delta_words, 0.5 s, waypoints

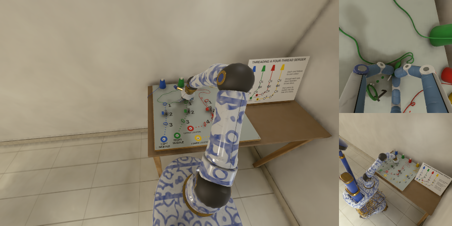R 115 645 655, -7 89 45, 79 -22 56, 5, tips 0 -13 132, 6 3 127, -10 7 132. Base. Head -6 51. Camera 1430, 0 78 62, 100 0 0

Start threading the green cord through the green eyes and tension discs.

R left 2 up 24 away 1 tipnear 1 close 5t500504498i501501502m504496497 B500500500 E501500
